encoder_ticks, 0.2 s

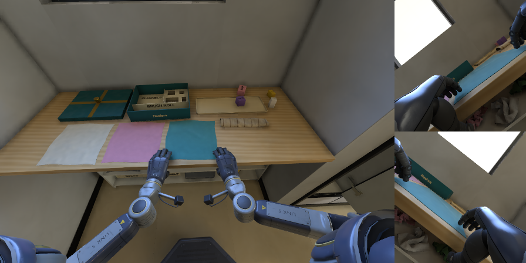R joints 72 47 -139 112 -54 -59 100, 450 -111 836, 64 9 -77, 76 10 64, 61, tips 15 9 124, 21 84 125, 4 85 125, -13 86 121, -28 87 109. L joints 102 31 -145 111 -58 -38 82, 455 106 833, 64 -9 -77, -76 11 -64, 71, tips 15 -4 124, 21 -90 125, 4 -90 125, -13 -90 122, -28 -92 108. Torso joints 554. Base. Camera 111 -4 1414, 67 -4 -74, -5 -100 0
2871,2584,463,3327,1436,1371,3183,61,15,9,124,21,84,125,4,85,125,-13,86,121,-28,87,109,3204,2404,393,3314,1385,1612,2977,71,15,-4,124,21,-90,125,4,-90,125,-13,-90,122,-28,-92,108,554,0,0,2048

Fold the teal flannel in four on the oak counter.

2870,2583,464,3324,1436,1372,3183,61,15,8,124,21,84,125,4,85,125,-13,86,121,-28,87,109,3204,2401,395,3310,1384,1611,2977,71,15,-3,124,21,-90,125,4,-89,125,-13,-90,122,-28,-92,108,554,0,0,2048
